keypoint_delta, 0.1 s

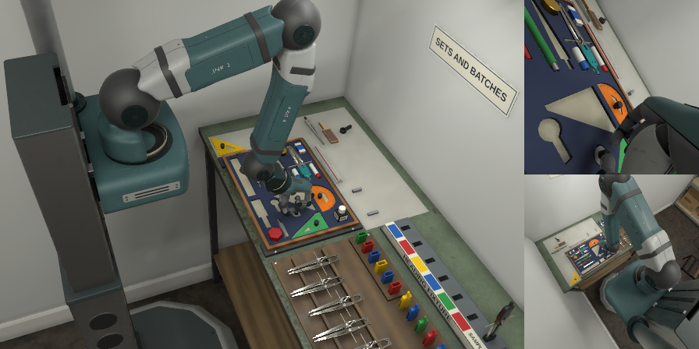R 126 1048 934, 11 98 -17, 83 0 55, 6, tips 18 32 106, 18 62 108, 7 44 64. Base. Camera 1893, 2 70 72, 100 -3 0

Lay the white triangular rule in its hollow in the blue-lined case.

R507480512481500488521499517t497483508i497522509m500500506 B500500500
